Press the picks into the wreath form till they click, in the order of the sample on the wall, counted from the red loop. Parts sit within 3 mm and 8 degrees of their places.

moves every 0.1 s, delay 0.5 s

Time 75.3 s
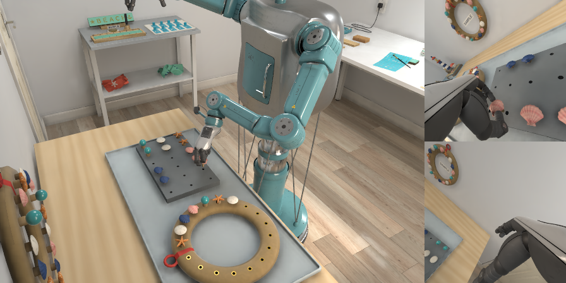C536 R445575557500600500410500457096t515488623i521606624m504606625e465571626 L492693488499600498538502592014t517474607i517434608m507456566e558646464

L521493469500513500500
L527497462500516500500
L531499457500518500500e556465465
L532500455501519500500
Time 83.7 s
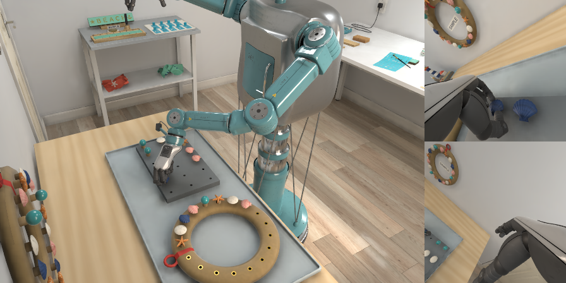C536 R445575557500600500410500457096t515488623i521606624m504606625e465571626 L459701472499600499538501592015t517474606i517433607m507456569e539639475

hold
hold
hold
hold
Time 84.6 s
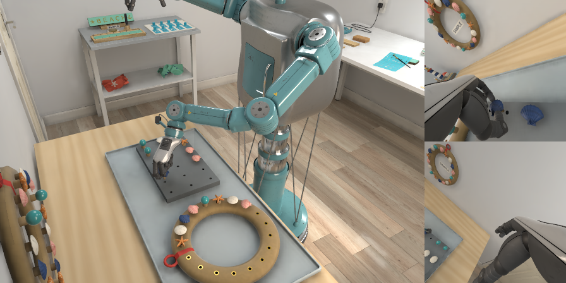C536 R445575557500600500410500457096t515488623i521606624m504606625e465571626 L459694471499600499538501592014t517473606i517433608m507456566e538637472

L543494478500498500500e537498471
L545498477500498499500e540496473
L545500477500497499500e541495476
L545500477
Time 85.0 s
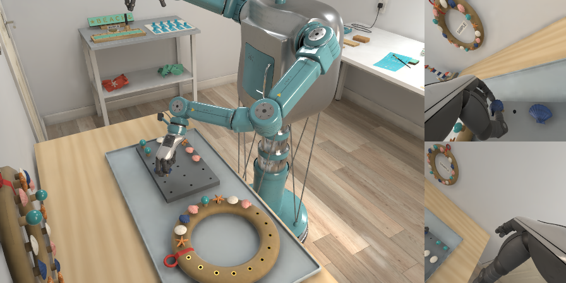C536 R445575557500600500410500457096t515488623i521606624m504606625e465571626 L465688468499600499537502593014t517473606i517433608m507456566e545636465

L545500477500498499500
L545500477500497499500
L545500477
L545500477500498500500
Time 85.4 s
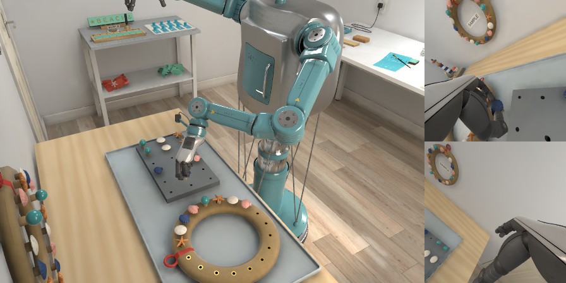C536 R445575557500600500410500457096t515488623i521606624m504606625e465571626 L483686459499600498534502594014t517473606i517433608m507456566e562635453

L545500477500497500500
L545501477
L544503477500498499500
L539506480500498499500
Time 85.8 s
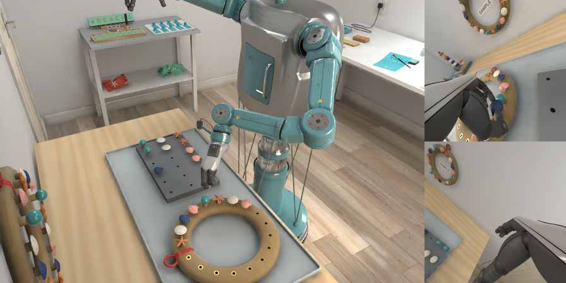C536 R445575557500600500410500457096t515488623i521606624m504606625e465571626 L503686449500600498530502595014t517473606i517433608m507456566e581631445

L532510484500498500500
L521514489500498500500
L511514494
L504509498
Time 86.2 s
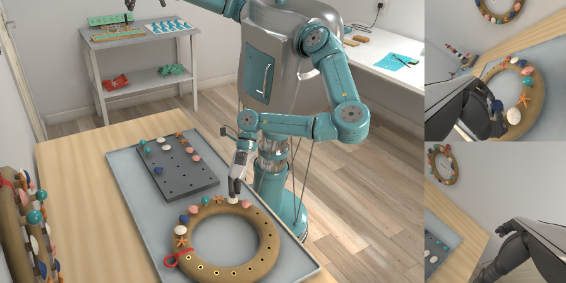C536 R445575557500600500410500457096t515488623i521606624m504606625e465571626 L522686439499600498528502596014t517473606i517433608m507456566e600620441

hold
hold
hold
L500504499
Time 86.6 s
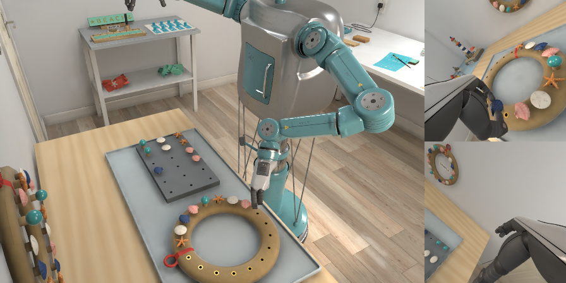C536 R445575557500600500410500457096t515488623i521606624m504606625e465571626 L534691432500600498525502597014t517473606i517433608m507456566e607615441

L500508499i501503498m500500499
L500510499
L500509500t501498500
L500510500i500503499e496503500
L500511500
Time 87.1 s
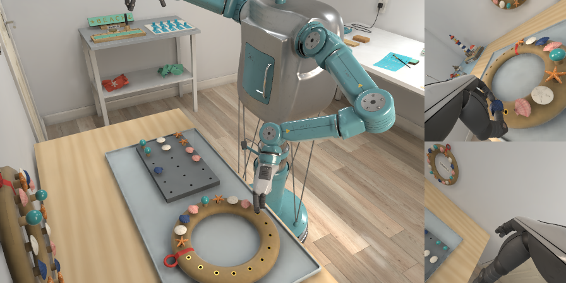C536 R445575557500600500410500457096t515488623i521606624m504606625e465571626 L535692432500600498525502597014t517473606i517433608m507456566e607616441

L500511501
L502511501
L503510501
hold
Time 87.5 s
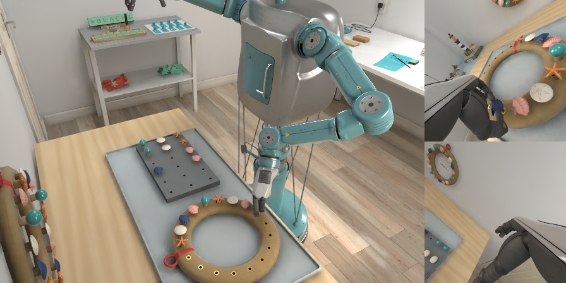C536 R445575557500600500410500457096t515488623i521606624m504606625e465571626 L535697432500600498525502597014t517474606i518433607m507456565e606617442

hold
hold
L501505500501500499500t500498500i500502500
L500501500t500499500i500501500
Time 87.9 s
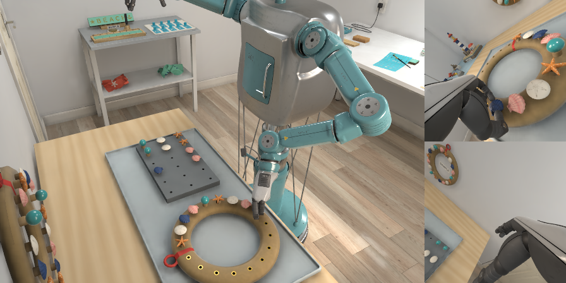C536 R445575558500600500410500457096t515488623i521606624m504606625e465571626 L535699432499600497525503597014t517473605i517432607m507456565e605619442

L500500500t500501500i500499500
Lt500502500
L500500500t500503500i500498500
L500499500t500504501i500497500
L500497500t499504501
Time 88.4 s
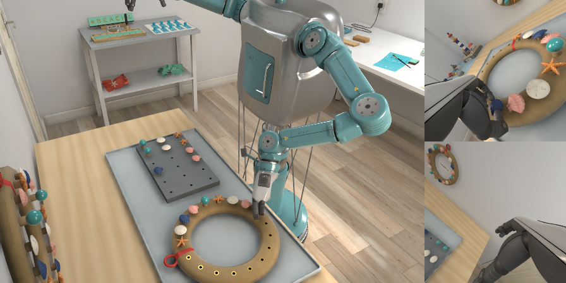C536 R445575558500600500410500457096t515488623i521606624m504606625e465571626 L535699432500600498525502597014t517473605i517432607m507456565e605618442

L500494500t499503500i499497500m500501504
L498489503500502500500t499502500i499498501m500500506
L495484507500504500500t500502500m500500506
L489485517500508500500m500500505
L482489527500512500500
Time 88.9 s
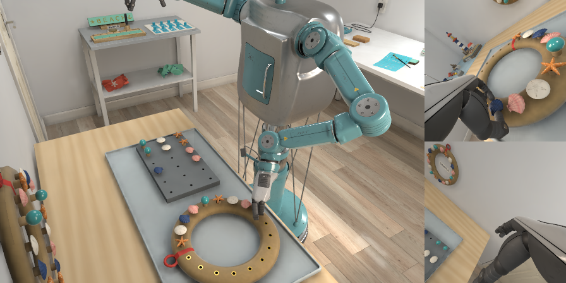C536 R445575557500600500410500457096t515488623i521606624m504606625e465571626 L535699432500600498525502597019t517476606i517429607m507456565e605618442

L475494536500516500500m500500502
L472498542500518500500
L471500544500518500500e478520503
L470500545500519500500e476519504
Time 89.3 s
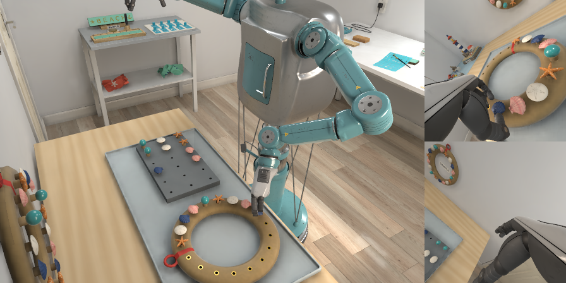C536 R445575557500600500410500457096t515488623i521606624m504606625e465571626 L533694434500600498529502596023t517479606i517427607m507456571e605617441

L470500544501519500500e475520506
L471500544501518500500e474520508
L471501544500518500500e472519509
L471500544500519501500e471517511
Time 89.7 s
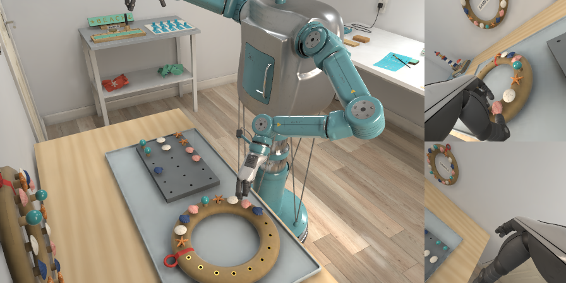C536 R445575557500600500410500457096t515488623i521606624m504606625e465571626 L523691451500600498551502586023t517480606i516427608m507457574e598624442

L471500544501519501500e470516512
L471500544501518500500e468514513
L471500544500518500500e467512515
L471500544500519500500e467510516
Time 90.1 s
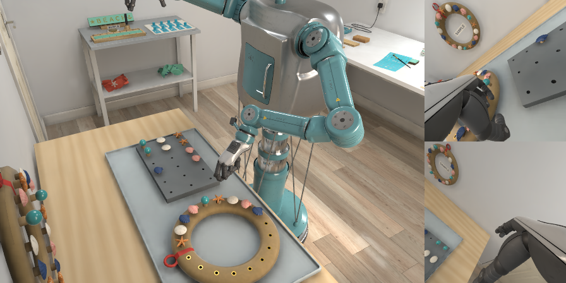C536 R445575557500600500410500457096t515488623i521606624m504606625e465571626 L510691470499600499573501569023t517480606i516427608m507457574e586633446

L471500544501519500500e466508517
L471500545501518500500e466505518
L470499544500518501500e466503520
L471500543500518501500e468501521
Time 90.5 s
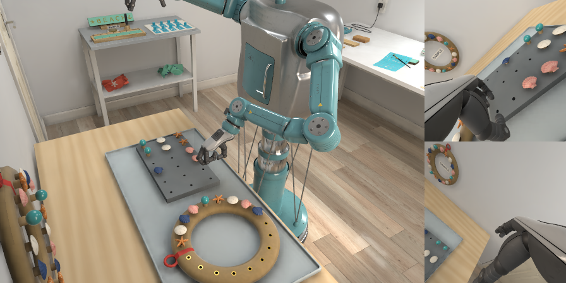C536 R445575557500600501410500457096t515488623i521606624m504606625e465571626 L497691489499600499589501546023t517480606i516427608m507457574e572639452

L474500539501517500500e471500520
L478500534501514500500e475499518
L483502525500511501500
L489503517500508501500
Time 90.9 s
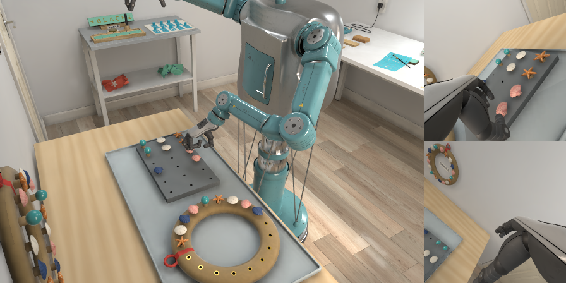C536 R445575557500600500410500457096t515488623i521606624m504606625e465571626 L485692509499600500598501519023t517480606i516427608m507457574e557642460

L495502508
hold
hold
L500506500t500498500i500503500
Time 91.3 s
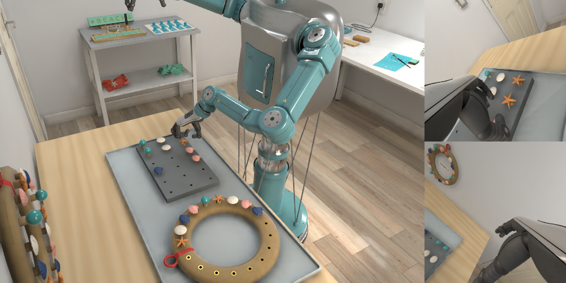C536 R445575557500600500410500457096t515488623i521606624m504606625e465571626 L474692525499600500600501496023t517480606i516427608m507457574e546641468

L500512500t500495500i501505500
L501515500
L501515500t500499501i500501500
L500512500t500499500i500502499m500500499
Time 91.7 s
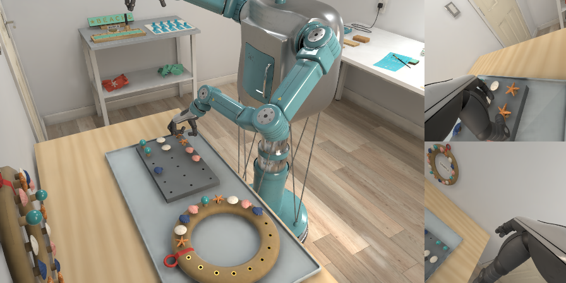C536 R445575557500600500410500457096t515488623i521606624m504606625e465571626 L472692528498600500600502491023t517480606i516427608m507457574e545641470

L500507501t500501500i500501500m500500501
L500503501
L500501500t500498500i500503500m500500499
Lt500499500i500501500m499500500
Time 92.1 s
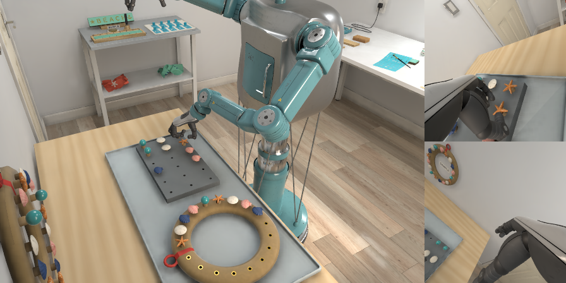C536 R445575557500600500410500457096t515488623i521606624m504606625e465571626 L472697528498600500600502491017t517476606i517431607m507457574e547644471

Lt500497499i500502499m500500498
Lt500498500i500502500m500500501
Lt501496501i501504501
Lt501496501
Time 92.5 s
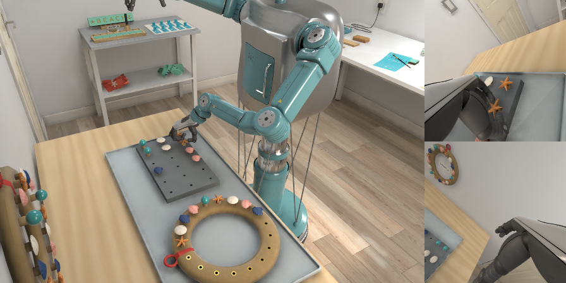C536 R445575557500600500410500457096t515488623i521606624m504606625e465571626 L472700528498600500600502491015t517475606i517434607m507457573e547645472

Lt500496500i500505500
Lt500497500i500505500
Lt500497500i500505500
Li501505500
Lt500500499i500502499
Lt501497497i501504497m500500497
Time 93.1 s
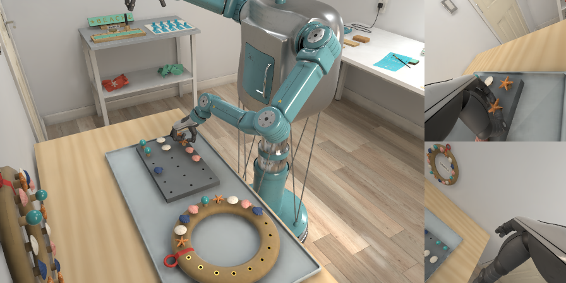C536 R445575557500600500410500457096t515488623i521606624m504606625e465571626 L472700528498600500600502491009t518470607i518437608m506457574e547645472

Lt501494496i501505496
Lm500500497
L500498500t500493497i501507497m500500497
L500496500m500500497
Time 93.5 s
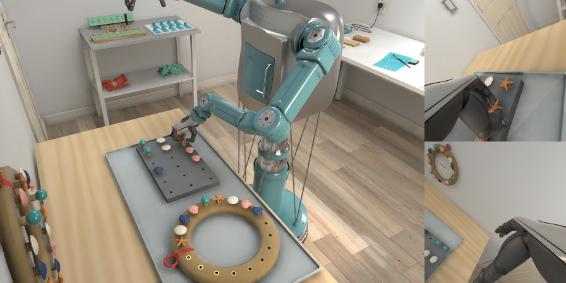C536 R445575557500600500410500457096t515488623i521606624m504606625e465571626 L472700528498600500600502491005t517469607i518442609m506457574e547644472

L500492500m500500497
L500489500
L500485500m500500497
L500483500
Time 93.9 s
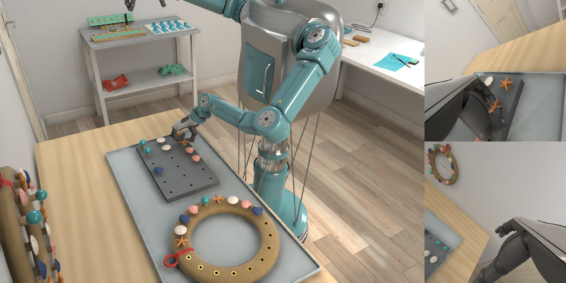C536 R445575557500600500410500457096t515488623i521606624m504606625e465571626 L472700528498600500600502491003t518467606i518442607m507457571e547644471

L500489500
Lm500500497
hold
hold
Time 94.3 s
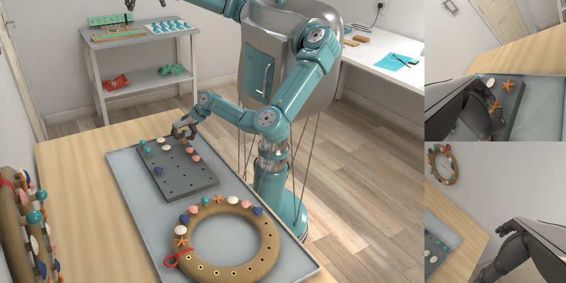C536 R445575557500600500410500457096t515488623i521606624m504606625e465571626 L473696528498600500600502491003t518467607i518442608m507457568e546643470

L503492496500498500500m500499499e500494494
L506485490500496500500
L512484480500494500500
L519487471500491499500
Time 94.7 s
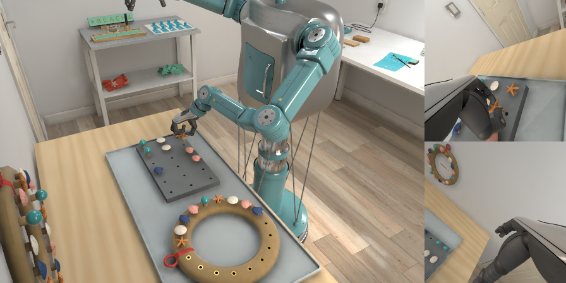C536 R445575557500600500410500457096t515488623i521606624m504606625e465571626 L473693528498600500600502491003t518467607i518442608m507456564e546642470

L524491462500489499500
L527495458500488500500
L529498456500487500500e536492474
L530501455500487499500e537489475
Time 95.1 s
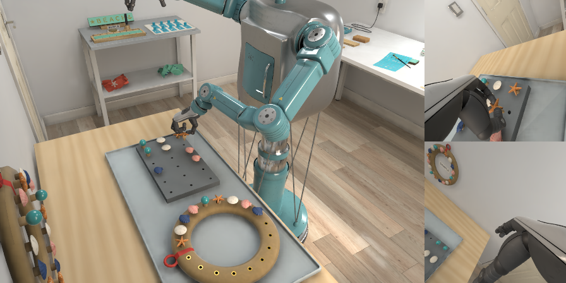C536 R445575557500600500410500457096t515488623i521606624m504606625e465571626 L474688525498600500600502495004t518467607i518442608m507456563e548640466

L529501455500488499500e538488478
L528500455499488500500e539486481
L529500455499487500500e539484483
L529500455500487499500e539482485
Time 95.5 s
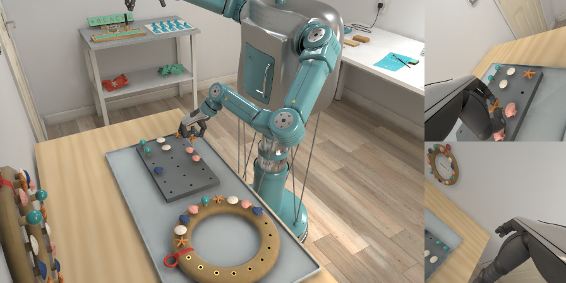C536 R445575557500600500410500457096t515488623i521606624m504606625e465571626 L485685508498600500599502512004t518467607i518442608m507456563e562638455

L529500456500488499500e538479487
L529500455500488500500e537476490
L529500455500487500500
L529500455499487500500
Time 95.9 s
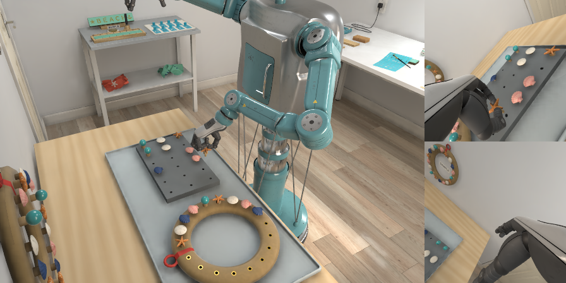C536 R445575557500600500410500457096t515488623i521606624m504606625e465571626 L497685489498600499595502530004t518467607i518442608m507456563e579631446

L529500455499487499500
L529501455500487499500
L528500455500488500500
L529500456500488500500
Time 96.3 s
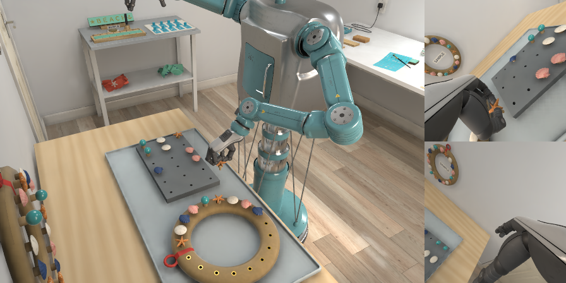C536 R445575557500600500410500457096t515488623i521606624m504606625e465571626 L510685469499600499588501548004t518467607i518442608m507456563e595621441

L529500455499487500500
L528502456499487500500
L525506461500489500500
L521511468500490500500
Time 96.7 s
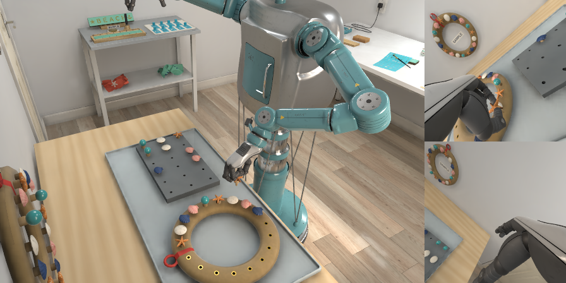C536 R445575557500600500410500457096t515488623i521606624m504606625e465571626 L522685449500600499577501564004t518467607i518442608m507456563e608610440

L514514479500493500500
L507514489500496500500
L502509496
hold
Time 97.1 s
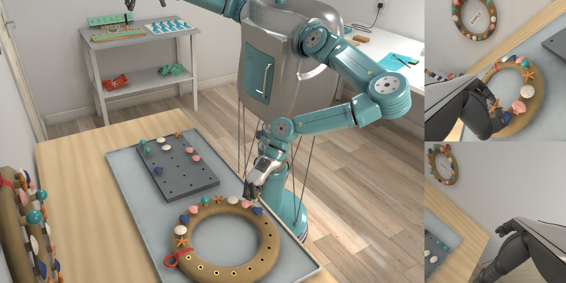C536 R445575557500600500410500457096t515488623i521606624m504606625e465571626 L534686430500600498564502577004t518467607i518442608m507456563e615601441

hold
hold
L500504501
L501508501
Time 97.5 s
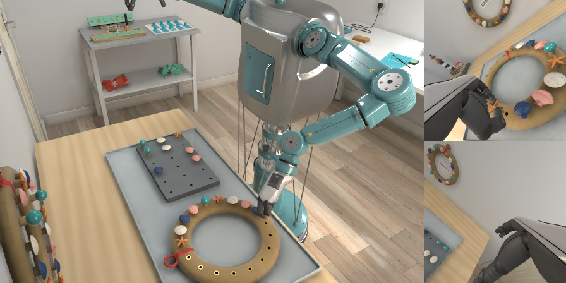C536 R445575557500600500410500457096t515488623i521606624m504606625e465571626 L540691422500600499557501582004t518467607i518442608m507456563e615602441

L501510500
L500510500
L499510500
L500510500
L501511501
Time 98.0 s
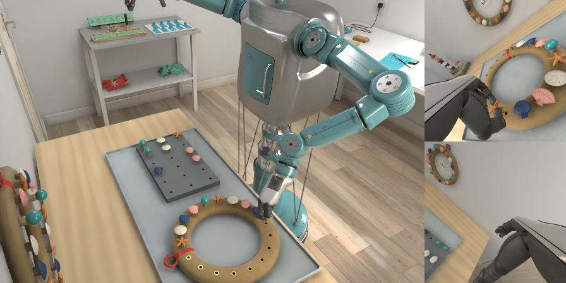C536 R445575557500600500410500457096t515488623i521606624m504606625e465571626 L540693422500600499557501582004t518467607i518442608m507456563e614603441

L502512502
L503510501500500499500
hold
hold
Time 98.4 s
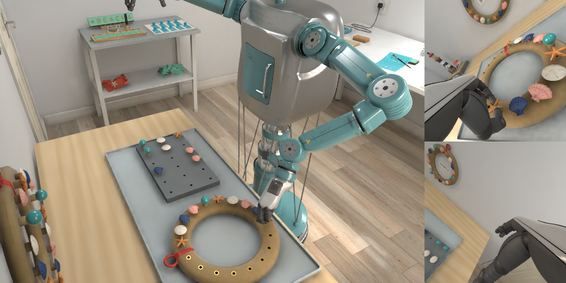C536 R445575557500600500410500457096t515488623i521606624m504606625e465571626 L540698422500600499557501582004t518467607i518442608m507456563e613606441

L501504501t499497499i501506499
L500501500t500499500i500502500
L500500500t500501500i500499500
Lt500502500
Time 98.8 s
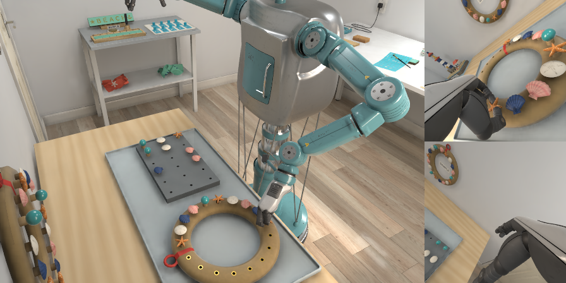C536 R445575558500600500410500457096t515488623i521606624m504606625e465571626 L540699422499600498557502582003t518466605i518441607m507456563e612607441

Lt500503500i500499499
Lt500503501i500498500
L500498500t499506501i499494500m500500502
L500494500t498510501i498489500m500501506
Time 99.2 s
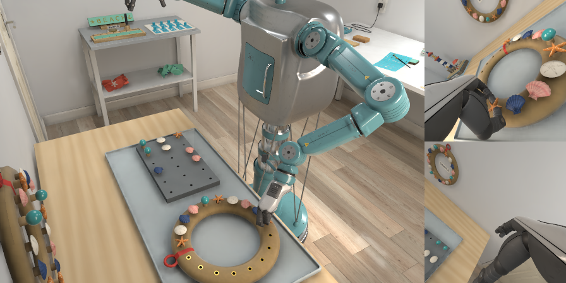C536 R445575557500600500410500457096t515488623i521606624m504606625e465571626 L540699422500600498556501583003t518466606i518441607m507456563e612607441

L497488502i499491500
L493484507500501500500t499503500i499495500m500500506
L483485515500502500500m500500506
L473489523500503500500
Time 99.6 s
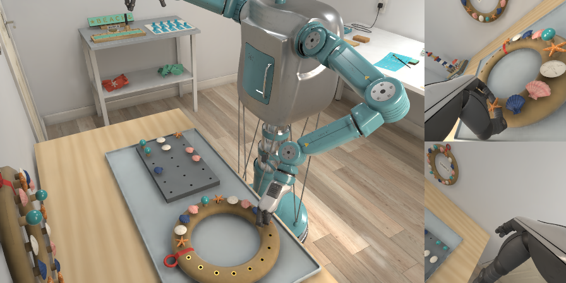C536 R445575557500600500410500457096t515488623i521606624m504606625e465571626 L540699422500600498557501582009t518471606i518437607m507456563e612607441

L464495530500504500500e479520497
L459498534500505500500m500500501
L457500537500505500500
L457501538500505500500
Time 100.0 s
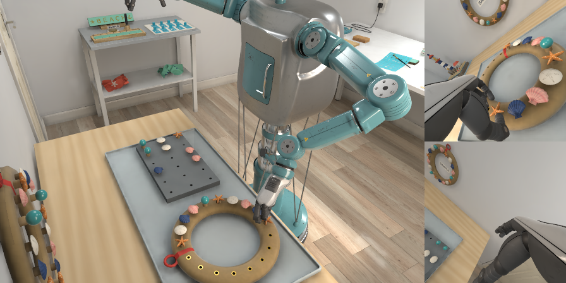C536 R445575557500600500410500457096t515488623i521606624m504606625e465571626 L536693425500600498558501582020t517477606i517429607m507456571e612606441

L457500537500505501500m500500501
L458500536500505501500
L458500536500505500500e457523510
L457500536500504500500e455520512
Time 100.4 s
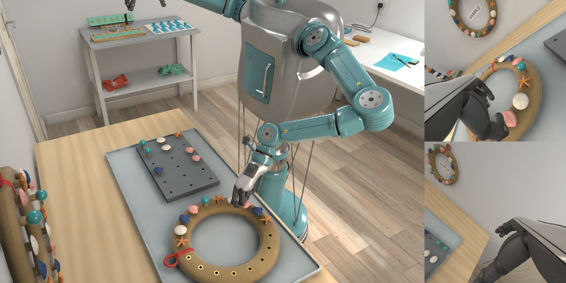C536 R445575557500600500410500457096t515488623i521606624m504606625e465571626 L520692440500600498563501578020t517477606i517429607m507457574e601617440

L457500537500505500500e456518516
L458500537500505500500e457516519
L458500536500505501500e457513521
L458500537500505501500e457511523
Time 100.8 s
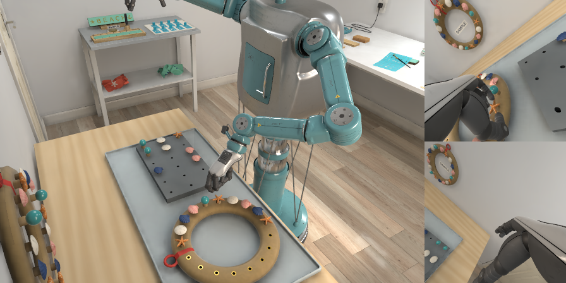C536 R445575557500600500410500457096t515488623i521606624m504606625e465571626 L501692456500600498569501573019t517477606i517429607m507457574e584629444

L457500537500504500500e458508526
L457500536500504500500e459505529
L458500536500505501500e461502531
L458500537500505501500e463500534
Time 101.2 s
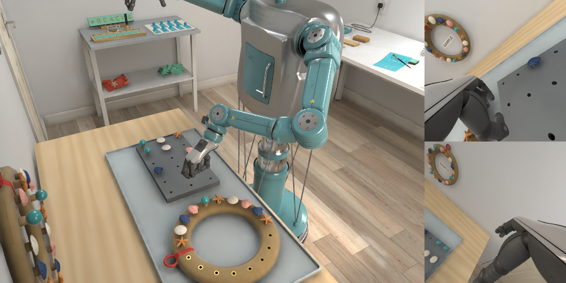C536 R445575557500600500410500457096t515488623i521606624m504606625e465571626 L483692472499600498574501568019t517477606i517429607m507457574e565636452

L458499537501505501500e464497537
L459500536501505501500e466494538
L463500532500504501500
L468500528500504500500
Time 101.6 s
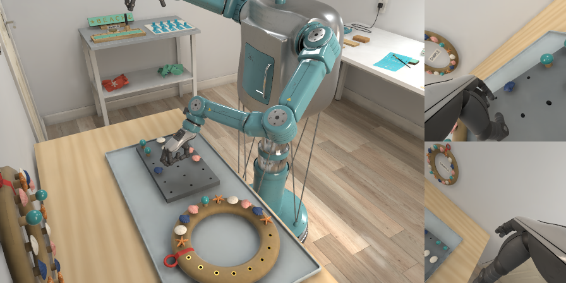C536 R445575557500600500410500457096t515488623i521606624m504606625e465571626 L464692488499600498578501562019t517477606i517429607m507457574e546638465

L476502521500503500500
L484503514500502501500
L492502506
L497501502
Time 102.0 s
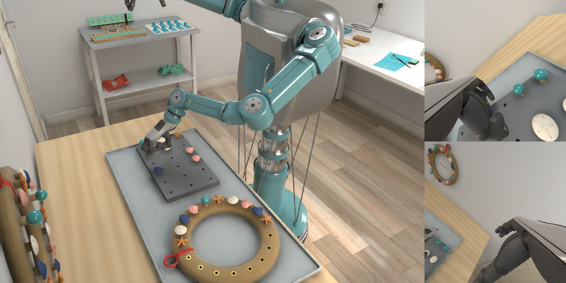C536 R445575557500600500410500457096t515488623i521606624m504606625e465571626 L447692504499600499582501557020t517477606i517429607m507457574e532636482

hold
hold
L501507499
L501513498
